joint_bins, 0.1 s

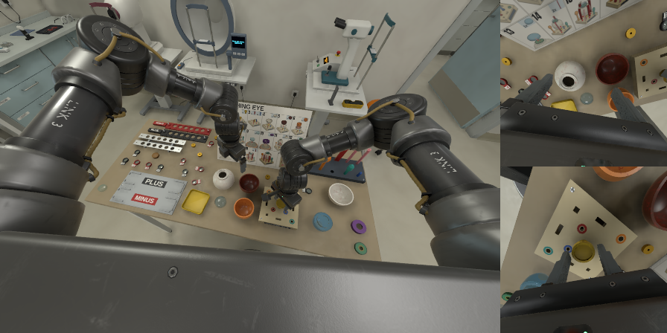R joints 81 11 -120 112 -63 -19 58, 381 -106 922, 0 0 -100, 76 65 0, 51. L joints 99 8 -127 95 -54 6 134, 514 105 1007, 0 0 -100, -67 -75 -1, 110. Torso joints 899. Base. Camera 120 6 1582, 54 4 -84, 7 -100 0

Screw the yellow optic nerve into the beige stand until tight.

132 126 123 129 133 129 89 117 128 128 128 128 128 128 128 255 128 128 128 128
